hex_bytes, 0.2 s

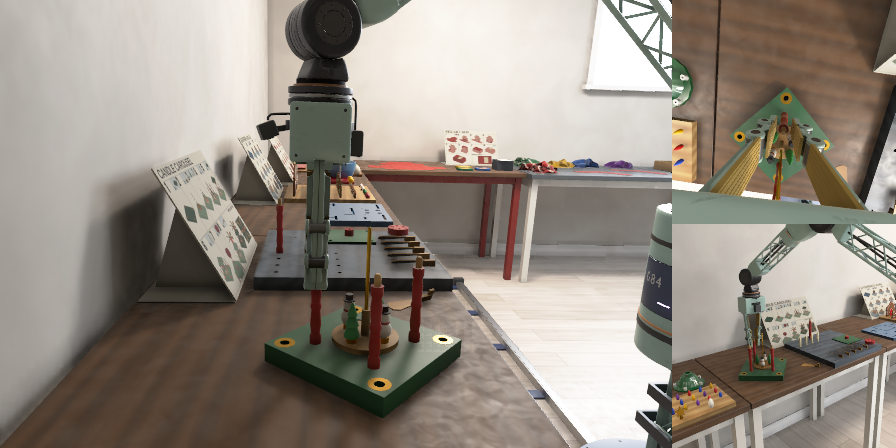R -24 233 705, -1 100 -2, -6 2 100, 29. Camera 381, 1 22 97, 100 -3 0

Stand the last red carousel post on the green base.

8047FB70D800800800D5E
